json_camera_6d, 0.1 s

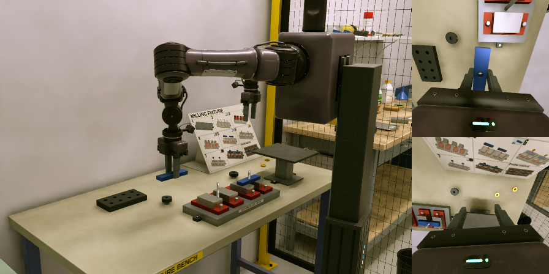R 204 -92 1952, -2 97 25, 53 -20 82, 66. L -116 125 1448, -2 97 25, 68 19 -71, 30. Base. Camera 1500, 1 -97 -25
{"right": {"position": [0.204, -0.092, 1.952], "rotation": [-0.848, -0.145, 0.509, 0.529, -0.201, 0.824], "gripper": 0.066}, "left": {"position": [-0.116, 0.125, 1.448], "rotation": [0.733, -0.154, 0.662, 0.679, 0.194, -0.708], "gripper": 0.030}, "base": [0.000, 0.000, 0.000]}

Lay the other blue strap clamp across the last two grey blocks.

{"right": {"position": [0.204, -0.092, 1.952], "rotation": [-0.848, -0.146, 0.509, 0.529, -0.201, 0.824], "gripper": 0.066}, "left": {"position": [-0.066, 0.123, 1.466], "rotation": [0.716, -0.167, 0.678, 0.698, 0.193, -0.689], "gripper": 0.000}, "base": [0.000, 0.000, 0.000]}
